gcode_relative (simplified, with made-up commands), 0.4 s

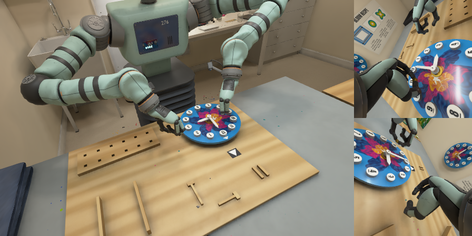R 490 -118 68, -1 0 -100, 77 64 0, 9, tips 14 24 91, 15 55 92, 5 37 62. L 490 79 78, 0 0 -100, -77 64 0, 2, tips 14 -27 90, 16 -48 92, 6 -37 56. Base. Camera 915 -239 480, -74 25 -62, 40 91 -10

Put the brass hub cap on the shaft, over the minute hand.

T1 G91 G1 X0.0 Y-0.7 Z-0.1 A0.0 B0.0 C0.0 S9.2
T2 G91 G1 X-22.5 Y-36.5 Z-10.2 A0.1 B-0.1 C0.0 S0.4
